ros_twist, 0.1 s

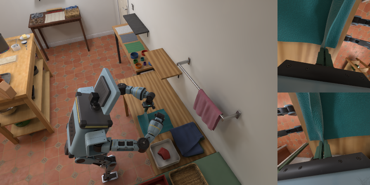R 561 -142 844, -26 2 -96, 96 0 -26, 4. L 573 101 852, -28 1 -96, -96 -1 28, 3. Base. Camera 192 -964 2349, 20 65 -73, 94 -33 -4

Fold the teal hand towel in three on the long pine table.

right_twist: {linear: {x: 0.042, y: -0.002, z: -0.051}, angular: {x: 0.00, y: 0.00, z: 0.00}}
right_gripper: {position: 0.000}
left_twist: {linear: {x: 0.041, y: -0.002, z: -0.058}, angular: {x: -0.01, y: 0.04, z: 0.00}}
left_gripper: {position: 0.005}
cmd_vel: {linear: {x: 0.000, y: 0.000}, angular: {z: 0.00}}
